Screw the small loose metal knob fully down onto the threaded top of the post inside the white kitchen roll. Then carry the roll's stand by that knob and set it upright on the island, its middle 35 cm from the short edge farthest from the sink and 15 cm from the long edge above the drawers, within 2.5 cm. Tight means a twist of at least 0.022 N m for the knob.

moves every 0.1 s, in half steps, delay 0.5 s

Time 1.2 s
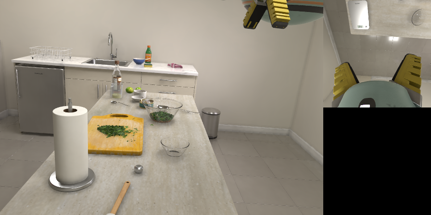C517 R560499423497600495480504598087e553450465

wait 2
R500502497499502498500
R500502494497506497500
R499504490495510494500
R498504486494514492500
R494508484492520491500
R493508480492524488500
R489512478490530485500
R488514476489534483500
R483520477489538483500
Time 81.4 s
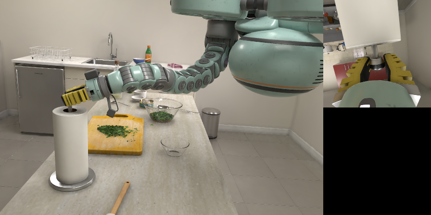C517 R434558447407534489512500401029e513548481

R498502501502490499500
R497502500502474499500e491534536
R496502501500464500500
R499500498498458501500
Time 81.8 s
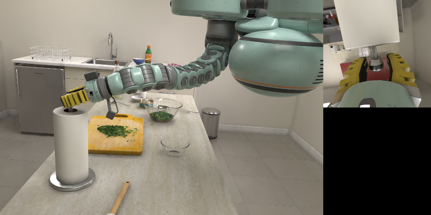C517 R434558447406534494506499400043e514545478

R498500501500458500500
R498502501500458500500
R499500498500458500500
R500502500500458500500
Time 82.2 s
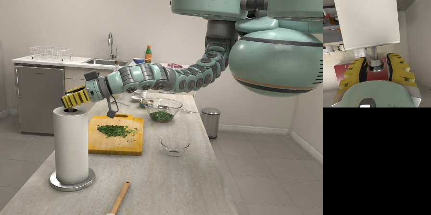C517 R434559447408535484517500402043e513548481

R500498500497456500500
R500500500499456498500
R498498501500458500500
R500498500500458500500
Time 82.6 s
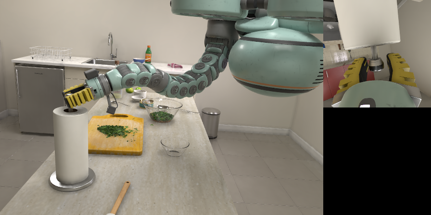C517 R434559447416535458545500411043e508555492

R500500500499456498500
R500498500499456498500
R502500499500458500500
R503500500500460500500
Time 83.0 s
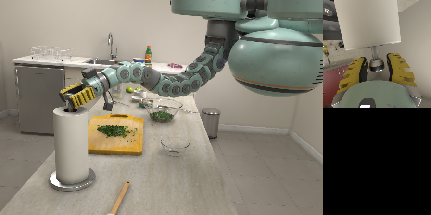C517 R434559447432535435569500428043e502557502

R503500500500468500500e462458520
R500498503500482500500
hold
R500500500500498500500
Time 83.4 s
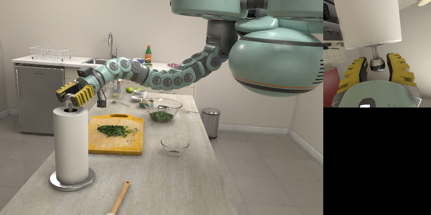C517 R434559447454534418587500451043e493553509

R502502499500498500460
R500502500500500500460
R500500500500500500460
R502500499500500500460
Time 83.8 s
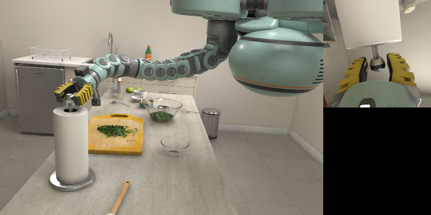C517 R434558447469534411594500467043e486546514

R500500500502500499464
hold
hold
hold
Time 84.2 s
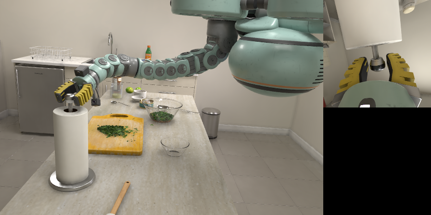C517 R434558447469534411595500468039e486545514

hold
hold
R499502498500514500500
R499502498500528500500
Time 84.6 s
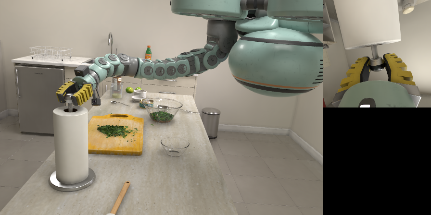C517 R434558446470534411595500468029e486545514

R500502500500538500500
R497502500500542500500
R497504500500544500500
R497504500501542502500
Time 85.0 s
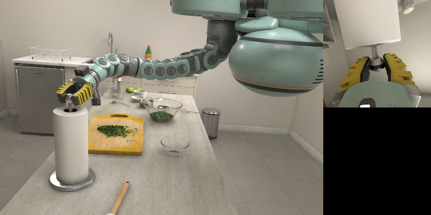C517 R434558447470535411595500467029e486545514

R498504501501542502500
R498504501501542502500
R498504501500542500500
R500504500502542499500
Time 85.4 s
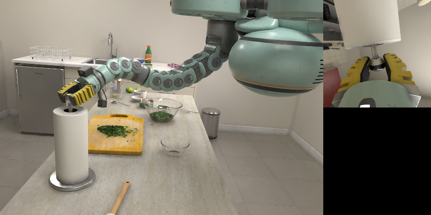C517 R434558447447535422583500444029e494553509

R500504500502544499500
R500504500501544502500
R500504500501544502500
R500504500500542500500
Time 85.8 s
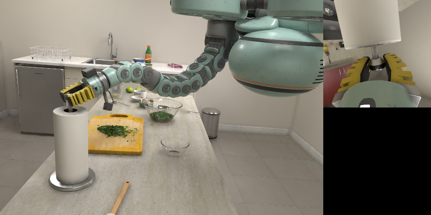C517 R434558447427534441563500422029e502557502

R503504500500542497500
R506504500500540497500
R507504499500532500513e514458454
R507502496
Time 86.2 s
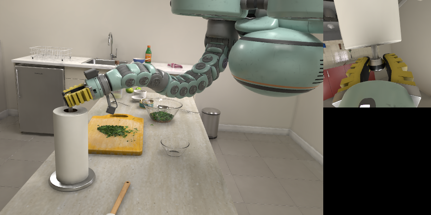C517 R434558447413534465537500407029e508555492

R506502498500506500500
hold
R503500500
hold
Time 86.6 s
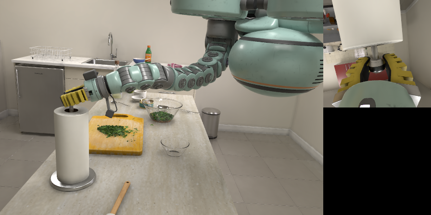C517 R433558447407534490511500401027e513547481

R500502500500496500500
R498502501500482500500
R498500501500472500500
R497500503500464500500
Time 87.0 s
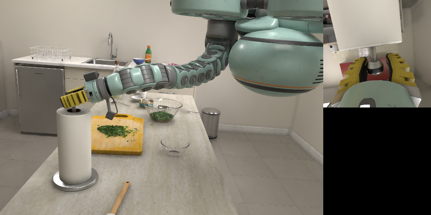C517 R434559447406534494506500400043e514544478

R500500497500460500500
R500502500500458500500
R500500500500458500500
R500502500499456498500
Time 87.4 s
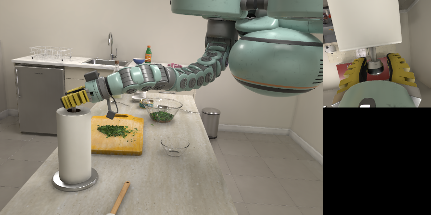C517 R434559447407534487514500401043e513547480

R499498498497456500500
R497500500500458500500
R499500498500458500500
R500498500500456500500
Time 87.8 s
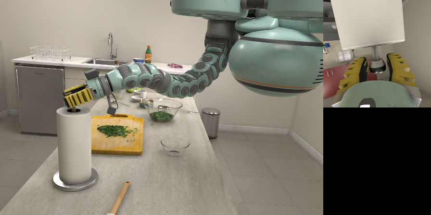C517 R434559447414534462540500408043e509555490

R500498500497456500500
R500498500497456500500
R500498500500458500500
R501500502502460499500
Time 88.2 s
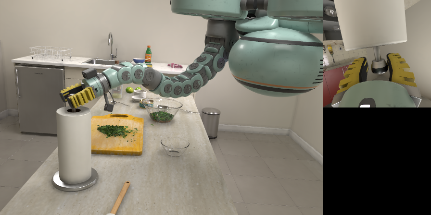C517 R434559447429535439565500424043e503557500

R501500502502462499500e455454525
R501500504500470500500
hold
R498500504
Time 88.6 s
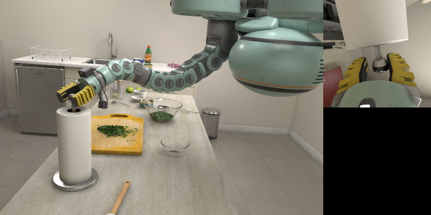C517 R434559446450534420585500447043e495554508

hold
R497500503502500499460
R497500503500500500460
R497500503500500500460
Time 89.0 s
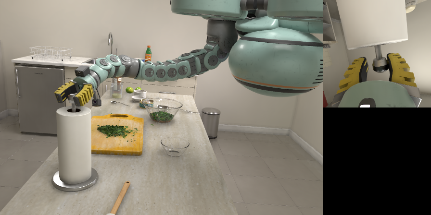C517 R435559446469534411595500468044e487546513

hold
hold
hold
hold
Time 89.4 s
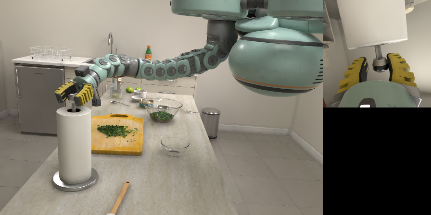C517 R435559446470534411595500468043e486545513

R497502503500502500462
hold
hold
R497504503503508500500
R498504501503522500500
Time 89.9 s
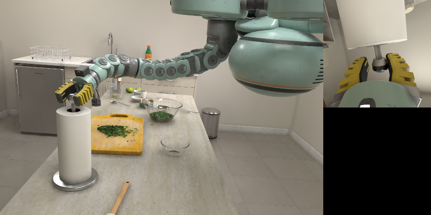C517 R435558446470534411595500468038e486545514

R498504501502534499500
R500504503500540497500
R501504502500542497500
R503504497500542500500
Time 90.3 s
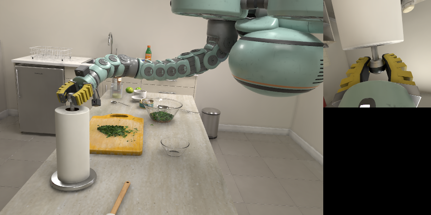C517 R434558446470533411595500468025e486545514

R505504496500542500500
R505504496499542498500
R505502496499544498500
R503502497500544500500
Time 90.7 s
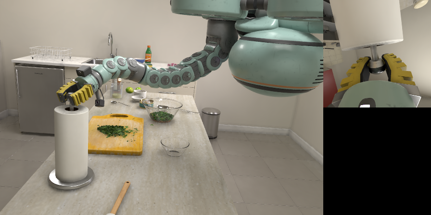C517 R434558447453534419587501450024e492552510

R503502497502544499500
R504504499502542499500
R506504498500542500500
R507504496500544500500
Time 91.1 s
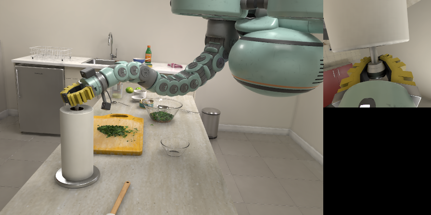C517 R434559447432534436569500427005e501557503

R507504496499544498500
R509506495499542498500e526460438
R509506495500538500500e519456445
R509502492500524500500
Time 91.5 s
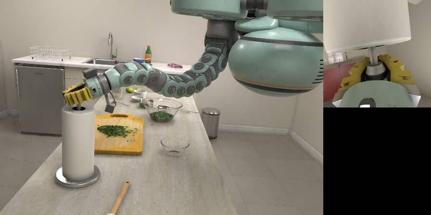C517 R433558447416534458544501410000e507555494

hold
hold
R505502496
hold
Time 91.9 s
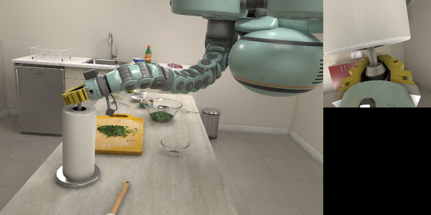C517 R433558448407534485516500401000e512548483

hold
R503502497500500500540
R501502502500500500540
R498504507500500500540
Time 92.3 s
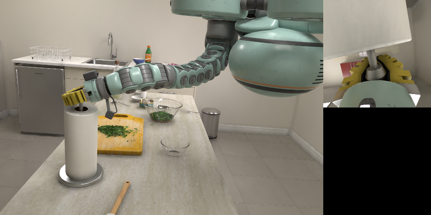C517 R433558448406534495506500400000e513544478

R498504510500498500540
R495504512500498500540
R493502514500500500533
R493502511
R497502508499498498500
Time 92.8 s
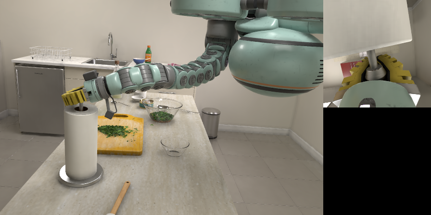C517 R433559448406534495505500400004e513544478

R505504506502486496500e500520524
R513502500500470494500e495532544
R522498492500460494500
R520500496502458493500
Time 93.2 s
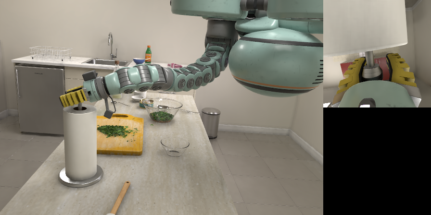C517 R432559451406534494506500400045e512547481

R519500497502458493500
R517500501502458493500
R515498505502458493500
R514498507503458495500
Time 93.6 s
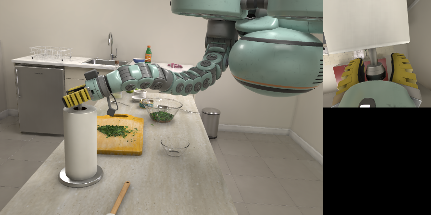C517 R433559452409537482519500402057e512551486

R514496507503458495500
R512496508503458495500
R506496508503458495500
R501496504503458495500
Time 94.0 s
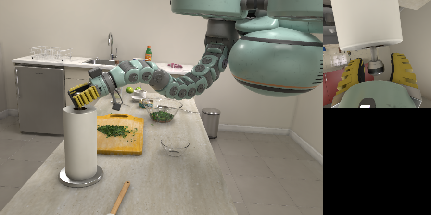C517 R437559451419541457547500412057e508557497

R497498500505458493500
R497500500506458495500
R500498500506458498500
R501498502506460498500
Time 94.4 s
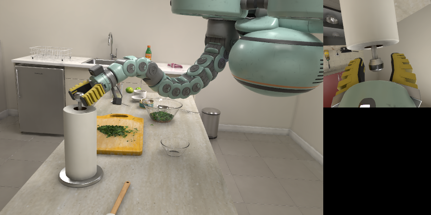C517 R440559453436545438570501429057e503557506

R503500500503474497500
hold
hold
hold
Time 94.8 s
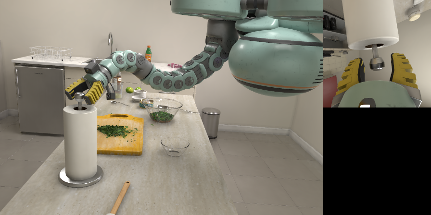C517 R440559453458549424588500452057e495552512

hold
R500500500513500497487
R500502500528500492500
R500498500533500490500
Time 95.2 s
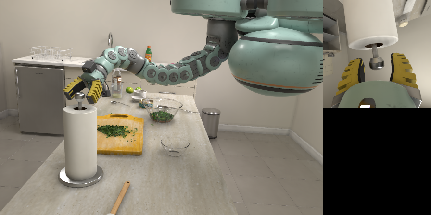C517 R440559453471551419594500466057e489547514

R501500502532500488500
R501500502520500493500
R500498500
hold
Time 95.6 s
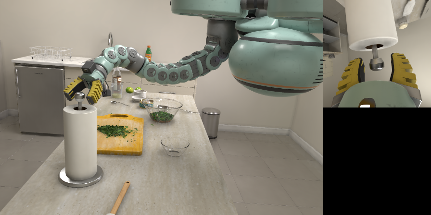C517 R440559453472556422594500466057e489546514

R500500500500500500460
R500500500500500500460
R500500500500500500460
R500500500500500500466
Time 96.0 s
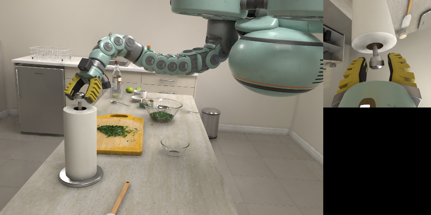C517 R440559453475570433594500466046e487534508

hold
hold
R500502497500502500500
R500502497500516500500
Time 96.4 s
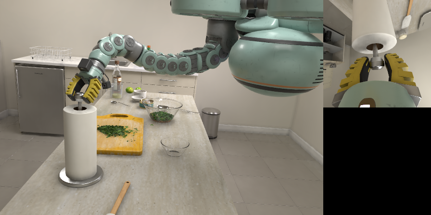C517 R440559453475571434594500465031e487534508

R500502497500532500500
R499502498500540500500
R500502500500542500500
R500502500502544499500
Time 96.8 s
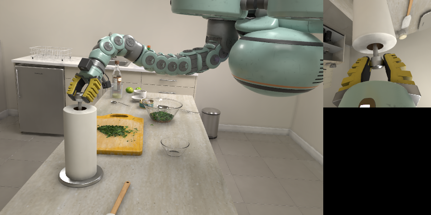C517 R440558454475571434594500466028e487534508

R499502498500544500500
R499502498500544500500
R498502501500540500500
R500502500500526500500
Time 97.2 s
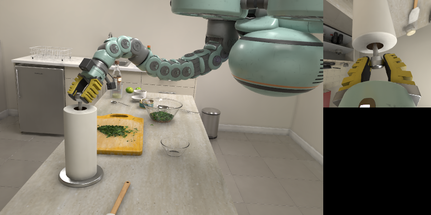C517 R440558453462571440585501447028e491538506

R500502500501512502500
hold
hold
R500500500
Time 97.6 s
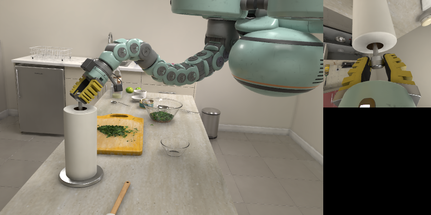C517 R440558453447571453566500425028e497541500

R500494500e503488497
R500480500e504476499
R499462498e503460497
R497440497e500448497
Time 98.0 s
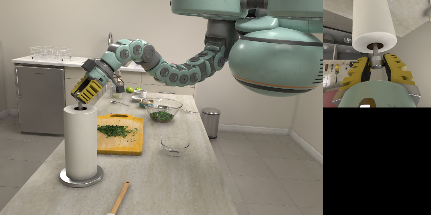C517 R440558453443570457560500420028e499541497

R497424497e499438498
R500426503e498440501
R500434503e498444501
R500442500e500446500
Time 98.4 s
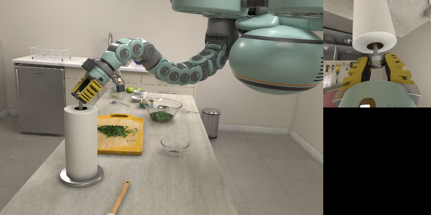C517 R441558454444571458560500420028e500540497

R499444498e500448500
R499446498e500450500
R498446501e498450501
R498446501500500500500e498450501
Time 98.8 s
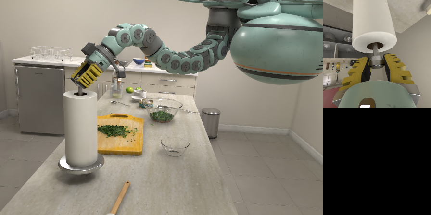C517 R441545453443571458560500420027e500529496

R500452500e498454501
R500464500e503466503
R500482500
hold
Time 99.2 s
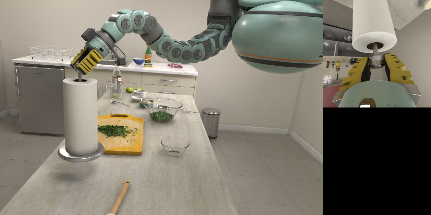C517 R441535453443571458560500420027e500519496

hold
hold
hold
hold
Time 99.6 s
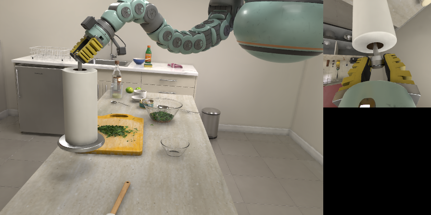C517 R441527453443571458560500420027e500510497

R500492500
R507492499500496500500
R516494497500490500500
R526498494500482500500
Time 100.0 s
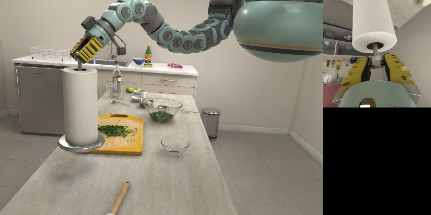C517 R441527453443571458560500420027e500510497

R534500487500478500500
R544502484497476500500
R554508483499476498500
R565508484499476498500
R571506479500476500500
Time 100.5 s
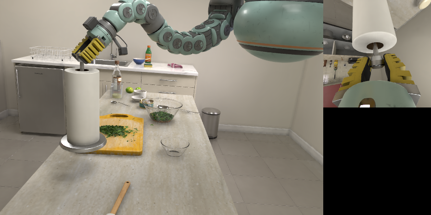C517 R443528453445571456563500422028e500511497

R583510477500476500500
R591514475500476500500
R599514474499474498500
R601516477499474498500
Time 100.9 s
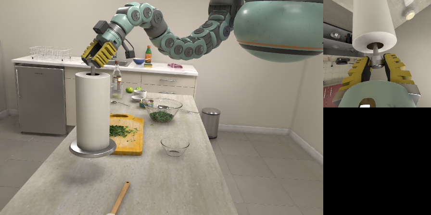C517 R452530450453571447575500434027e502516500

R600518478502476499500
R600518478500476500500
R599522481500476500500
R601522482500474500500
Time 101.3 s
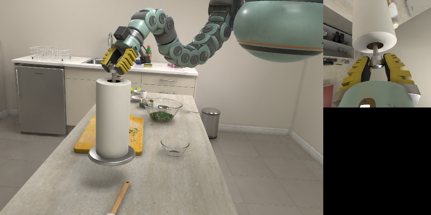C517 R470534445462570440585501447028e509522500

R598524485502474499500e546528505
R593522486500476497500e541524505
R583520490499476498500
R576520490500476500500
